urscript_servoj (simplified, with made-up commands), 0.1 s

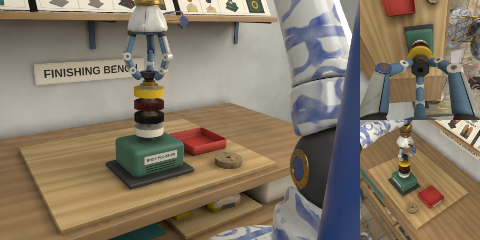R joints 23 28 42 73 -19 85 -131, 551 34 260, 0 0 -100, -85 53 0, 35, tips 0 -25 146, 23 12 147, -21 13 147. Torso joints 460. Base. Camera -166 352 393, 83 -47 -30, -49 -87 2
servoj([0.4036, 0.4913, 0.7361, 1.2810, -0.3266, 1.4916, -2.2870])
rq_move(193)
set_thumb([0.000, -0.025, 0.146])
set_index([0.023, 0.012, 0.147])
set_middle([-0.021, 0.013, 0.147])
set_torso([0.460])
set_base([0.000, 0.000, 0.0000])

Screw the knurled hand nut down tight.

servoj([0.3550, 0.4736, 0.6533, 1.2770, -0.2839, 1.4866, -1.9277])
rq_move(221)
set_thumb([0.000, -0.010, 0.140])
set_index([0.002, 0.002, 0.136])
set_middle([-0.001, 0.001, 0.136])
